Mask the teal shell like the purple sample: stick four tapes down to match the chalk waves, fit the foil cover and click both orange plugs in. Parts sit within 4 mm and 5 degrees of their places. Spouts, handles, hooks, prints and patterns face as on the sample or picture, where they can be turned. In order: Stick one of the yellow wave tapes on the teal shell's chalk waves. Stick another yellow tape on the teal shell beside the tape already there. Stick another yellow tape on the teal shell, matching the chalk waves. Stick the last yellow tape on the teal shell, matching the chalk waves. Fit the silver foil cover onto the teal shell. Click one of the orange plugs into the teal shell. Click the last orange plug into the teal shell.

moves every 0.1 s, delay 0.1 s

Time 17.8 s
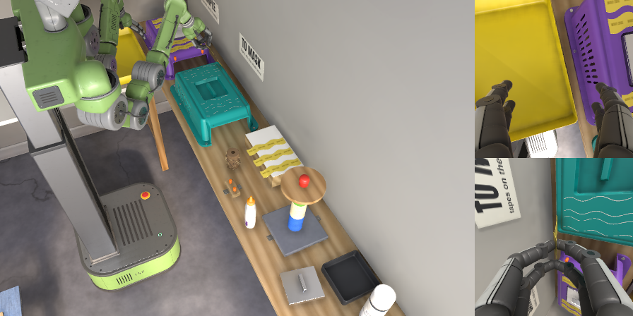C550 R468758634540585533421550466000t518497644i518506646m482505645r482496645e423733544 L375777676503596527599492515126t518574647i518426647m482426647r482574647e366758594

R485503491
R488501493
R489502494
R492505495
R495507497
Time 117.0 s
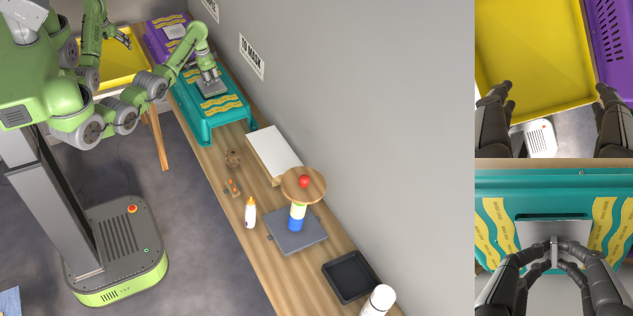C550 R475780597516598507458500591005t518490646i518511646m482511646r482490646e427729526 L361777656503596527599492515126t518574647i518426647m482426647r482574647e352759574

R500509498
R500504498
hold
hold
hold
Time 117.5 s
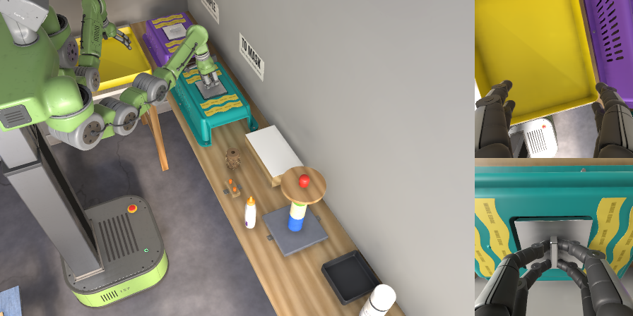C550 R475783597516598507458500591005t518490646i518511646m482511646r482490646e427731525 L361777656503596527599492515126t518574647i518426647m482426647r482574647e352759574

R500501497500501500500
R500500496
R500500496500501500500
R501500496
R500502496
hold
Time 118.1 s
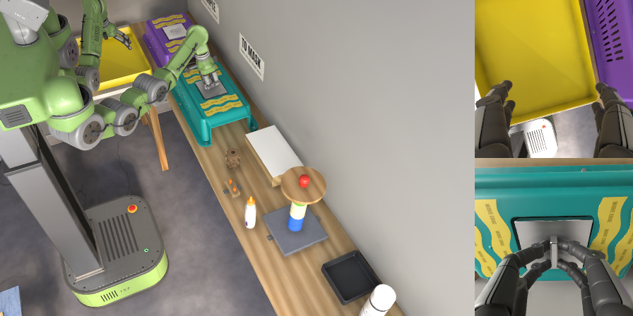C550 R475783596516598507460500591005t518490646i518511646m482511646r482490646e427732525 L361777656503596527599492515126t518574647i518426647m482426647r482574647e352759574

R499503497
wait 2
R499502498t500506498i500490496m500490496r500510496
Rt500500501i500499500m500499500r500501500
R499501498t500499500i500501500m500501500r500499500
Rt500498500i500501500m500501500r500499500
R500500498t500498499i500502499m500502499r500498499
R500498498t500497500i500503500m500502500r500497500
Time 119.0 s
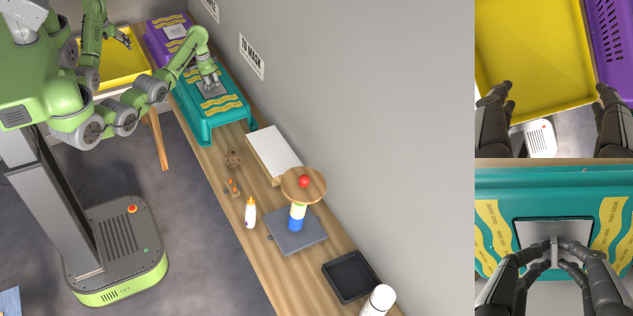C550 R475783596516598507460500591009t518488646i518513646m482513647r482488647e427732525 L361777656503596527599492515126t518574647i518426647m482426647r482574647e352759574

R499492498t500492500i500508500m500508500r500492500
R499485498m500506500
R499478498i500504500
R499475497i500501501r500498500
R500476490500502500500
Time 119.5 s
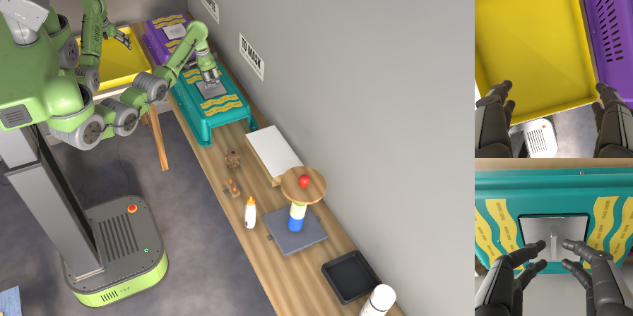C550 R475777596516598507460500591024t518480646i518520646m482520646r482480647e428730525 L361777656503596527599492515126t518574647i518426647m482426647r482574647e352758574

R502481480500505500500
R505491464500508499500t501500501
R507500451500511499500
R507505443499513499500
R507505441499514499500
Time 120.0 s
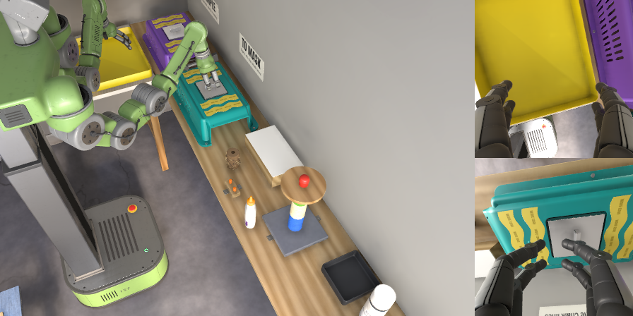C550 R477772580518598506472500596024t519480647i518520647m482520646r482480647e427736517 L361777656503596527599492515126t518574647i518426647m482426647r482574647e352758574

R507506442499513499500
R507506442499513499500
R508506442499514499500
R509506442499514499500
R511507442498514499500
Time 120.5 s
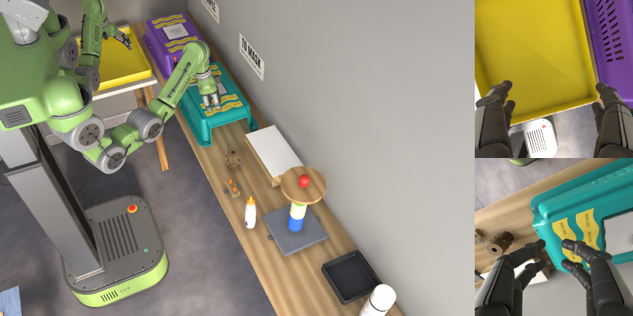C550 R481775548521598501497500600024t519480647i518520647m482520646r482480647e423749495 L361777656503596527599492515126t518574647i518426647m482426647r482574647e352758574

R513508442498514499500
R515511443499514499500
R516512445499513499500
R517513445499513499500
R518513445499514498500
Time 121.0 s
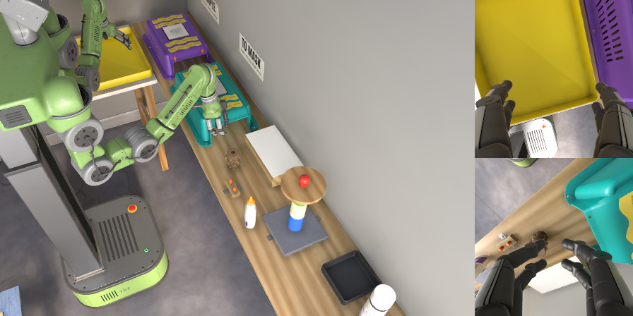C550 R488780522523597495518500598024t519480647i518520647m482520646r482480647e421755483 L361777656503596527599492515126t518574647i518426647m482426647r482574647e352759575

R517513446499514498500
R517512446499513499500
R518513446499513499500
R518513447499513498500
R517512449499513498500
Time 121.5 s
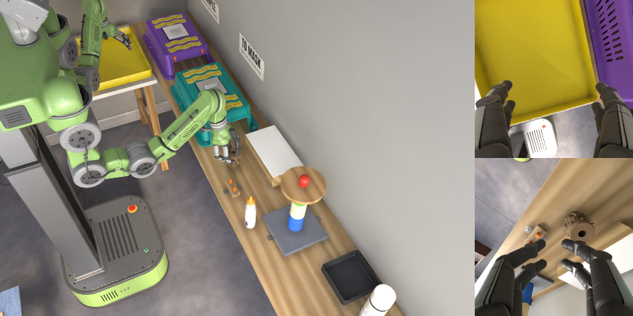C550 R497787494523597489541500591024t519480647i518520647m482520646r482480647e421762472 L361777656503596527599492515126t518574647i518426647m482426647r482574647e352759575

R515510452500512499500
R512508462500509499500
R508506472499507499500
R504503485
hold
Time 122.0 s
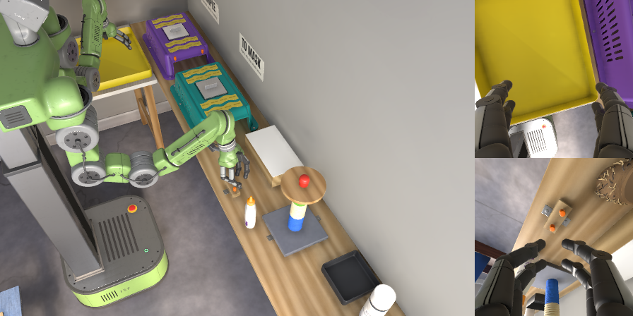C550 R503791474522596485556500583024t519480647i518520647m482520646r482480647e423766466 L361776655503596527599492515126t518574647i518426647m482426647r482574647e352759575

hold
R499500500
hold
hold
hold
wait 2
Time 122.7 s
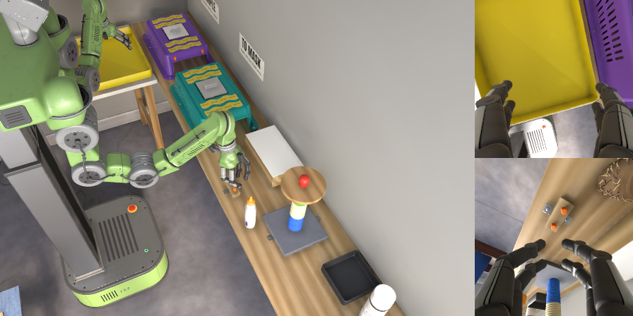C550 R503791474523596484556500583024t519480647i518520647m482520646r482480647e423767466 L361777656503596527599492515126t518574647i518426647m482426647r482574647e352759575

hold
R499499500
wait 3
R500513499
R500526499
R499530500
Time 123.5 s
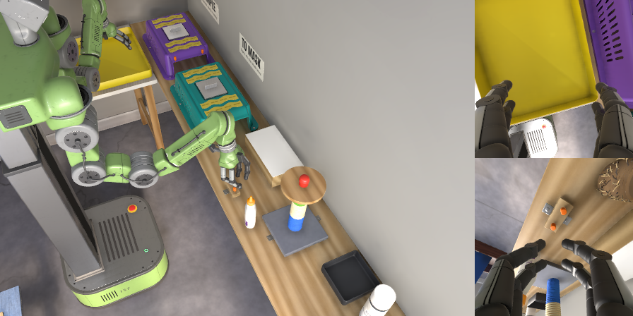C550 R503793474523596484556500583024t519480647i518520647m482520646r482480647e423768466 L361777656503596527599492515126t518574647i518426647m482426647r482574647e352759575

R499525500
R499520500
R499515499
R499508499
hold
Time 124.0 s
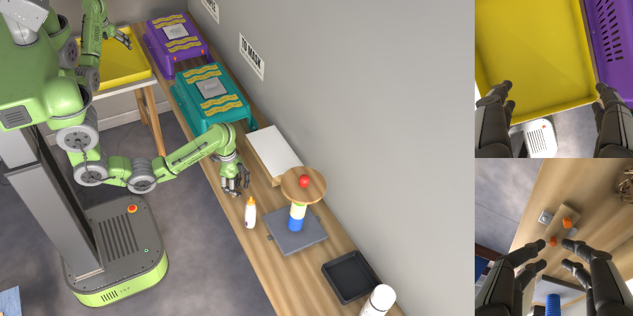C550 R503806474522596484556500583024t519480647i518520647m482520646r482480647e420774465 L361777656503596527599492515126t518574647i518426647m482426647r482574647e352759575

hold
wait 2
Rt500506500i500494500m500495500r500505500
hold
Rt500506500i500494500m500495500r500505500
Rt500506500i500494500m500495500r500505500
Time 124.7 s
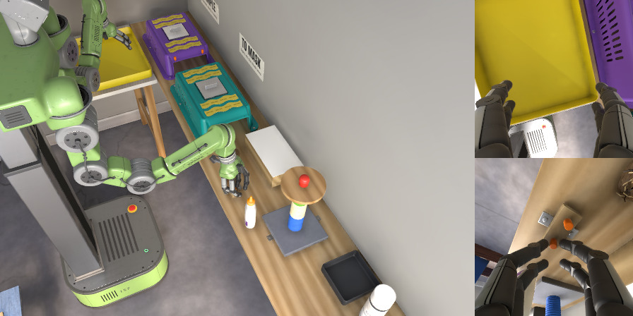C550 R503806474523596484556500583013t519486647i518515647m482515647r482484647e420774465 L361777656503596527599492515126t518574647i518426647m482426647r482574647e352759575

Rt500506500i500494500m500495500r500505500
Rt500504500i500497500m500495500r500505500
Rt500500499i500499499m500495500r500505500
Rm500495500r500505500
R500499500m500495500r500505500
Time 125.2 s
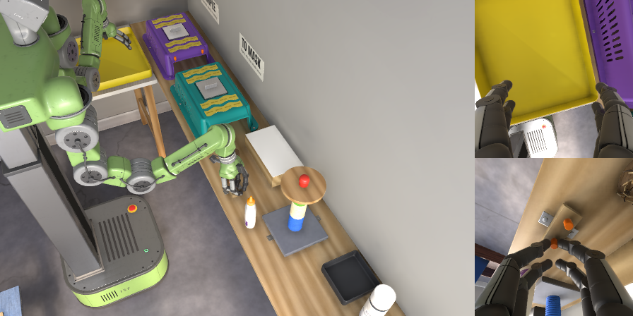C550 R503806474523596484556500583009t519488647i518513647m482509647r482491647e420774465 L361777656503596527599492515126t518574647i518426647m482426647r482574647e352759575

R500491500t500504499i500495499m500497499r500503499
R500482501501500499500t500509496i500488495m500491495r500509495
R500476508t500514494i500481491m500484491r500516491
R501474518t500515493i500479489m500483490r500518490
R503470531i500479490r500517491
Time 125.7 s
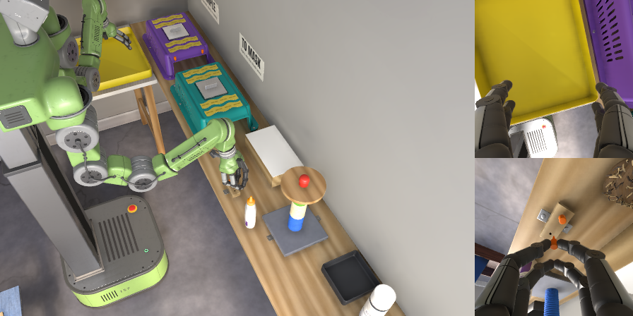C550 R503798478523596485556499583006t519490646i518512646m482505645r482494645e422771467 L361776655503596527599492515126t518574647i518426647m482426647r482574647e352759575

R505467540
R505467546i500480491
R505470548m500484492
R505478551
R505487552e515476529 Le500501500
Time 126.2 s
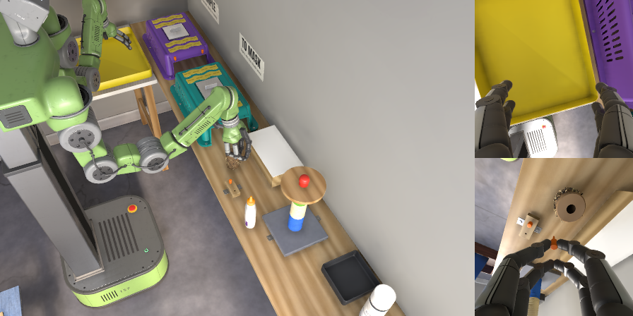C550 R506783499523596485557500583006t519490646i518512646m482505645r482494645e430760476 L361777656503596527599492515126t518574647i518426647m482426647r482574647e352759574

R505494550
R505498546
R504500539
R504500533501500500500
R503501528
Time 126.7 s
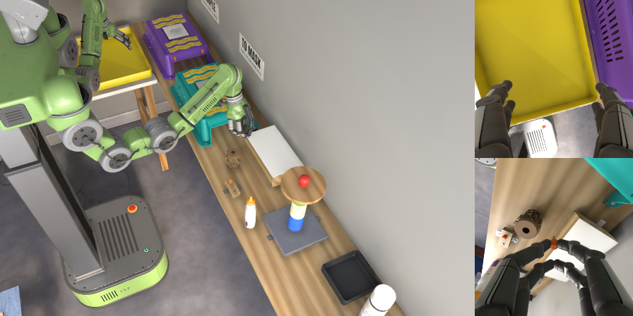C550 R509781523523596484557500582006t519490646i518512646m482505645r482494645e437751490 L361777656503596527599492515126t518574647i518426647m482426647r482574647e352759575

R502501525
R502500522
R502500522
R503500522
R503500523
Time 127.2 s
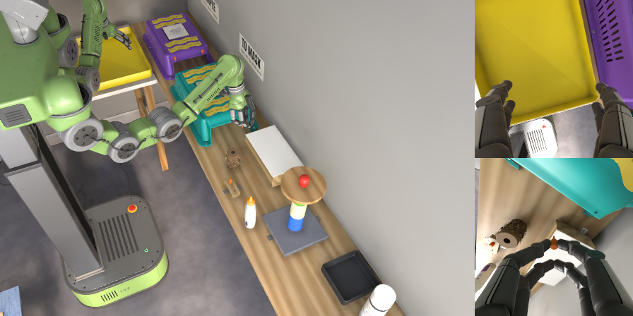C550 R511782536522596484557500582006t519490646i518512646m482505645r482494645e440747499 L361777656503596527599492515126t518574647i518426647m482426647r482574647e352759575

R502500523
R502500522
R502500522
R502500522
R502499521
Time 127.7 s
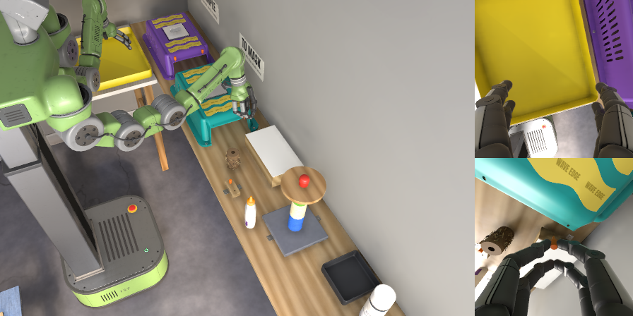C550 R513782549522596484557500582006t519490646i518512646m482505645r482494645e443740506 L361777656503596527599492515126t518574647i518426647m482426647r482574647e352759575

R501499519
R500499511
hold
hold
hold
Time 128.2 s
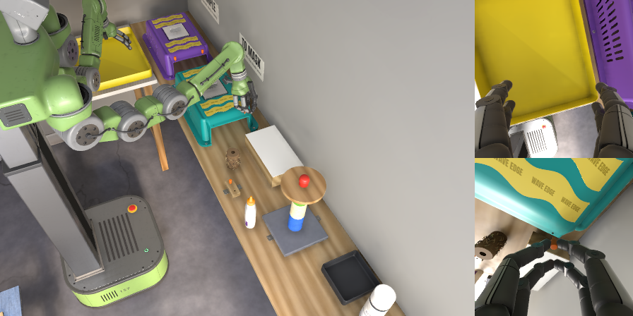C550 R514783555523596485557500582006t519490646i518512646m482505645r482494645e445733511 L361777656503596527599492515126t518574647i518426647m482426647r482574647e352759574

hold
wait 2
R499500498
R500501497
R500503497
R499504498
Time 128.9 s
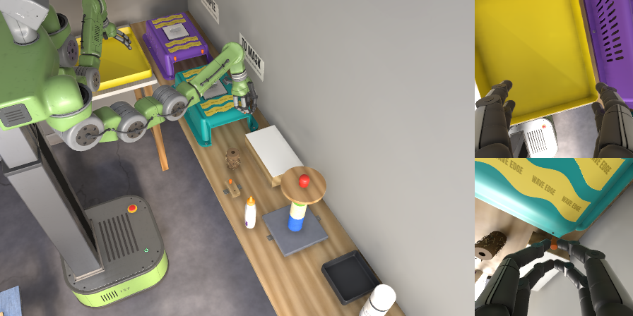C550 R514783555523596485557500582006t519490646i518512646m482505645r482494645e445734511 L361777656503596527599492515126t518574647i518426647m482426647r482574647e352759574

R499504498
R499504498
R499504498
R499505499
R499505499
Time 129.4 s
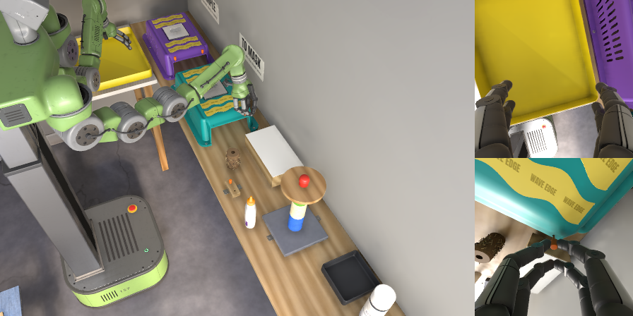C550 R514786555523596485557500582006t519490646i518512646m482505645r482494645e445735511 L361777656503596527599492515126t518574647i518426647m482426647r482574647e352759574

R499506498
hold
hold
R500501498499500500500
R499497498
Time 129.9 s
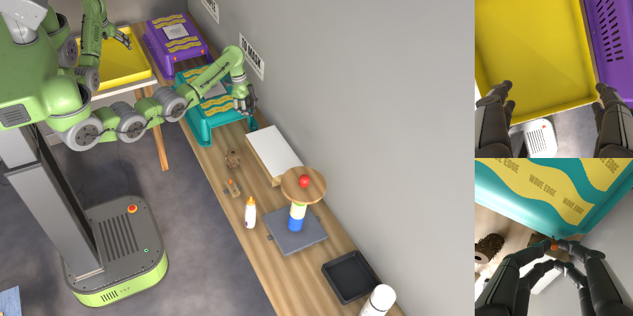C550 R514786555523596485557499582006t519490646i518512646m482505645r482494645e445735511 L361777656503596527599492515126t518574647i518426647m482426647r482574647e352759575

R499492499
R499489499
R499491499
hold
hold
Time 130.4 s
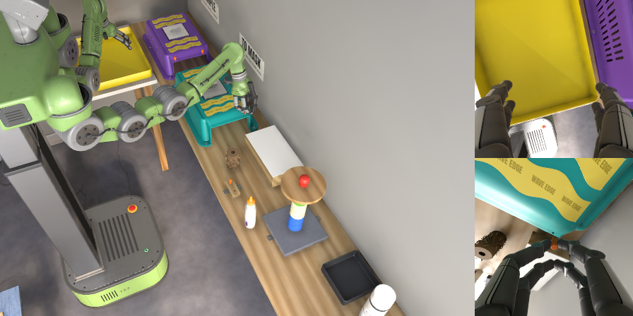C550 R514783555523596484557500583006t519490646i518512647m482505645r482494645e445734511 L361777656503596527599492515126t518574647i518426647m482426647r482574647e352759574

hold
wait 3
R499498497
hold
R499499498
hold
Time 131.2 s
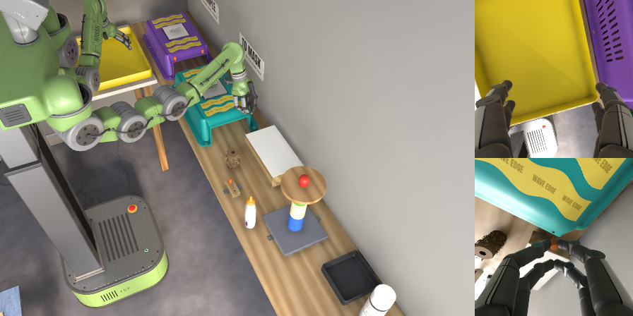C550 R514783555523596484557500582006t519490646i518512647m482505645r482494645e445734511 L361777656503596527599492515126t518574647i518426647m482426647r482574647e352759574

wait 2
R498500499
R497501499
R497502499
R498503499
R499504499
R499505499
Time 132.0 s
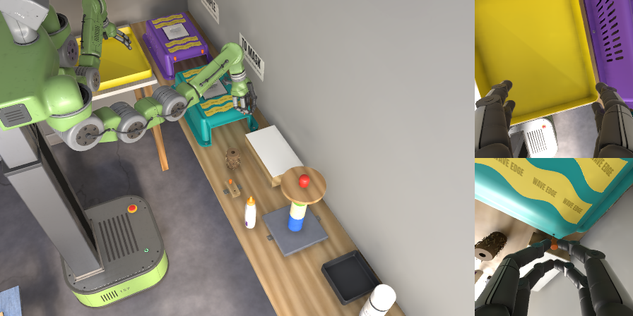C550 R513784555523596484557500582006t519490646i518512647m482505645r482494645e444735511 L361777656503596527599492515126t518574647i518426647m482426647r482574647e352759574

R499504499
R499504498
R499504498
R499505498
hold
